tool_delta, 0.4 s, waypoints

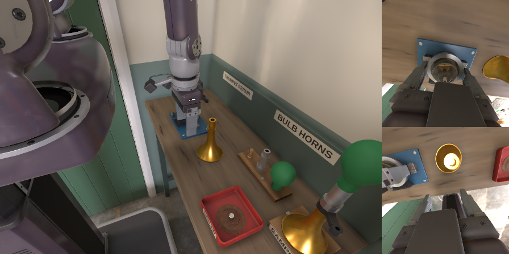R -15 343 443, 0 100 1, 38 1 -93, 72. L -4 407 611, 1 100 0, 36 -1 -93, 87. Base. Camera 474, 0 63 78, 100 0 0

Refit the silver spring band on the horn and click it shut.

R500500500500500500500 L499500512500500500489 B501501500
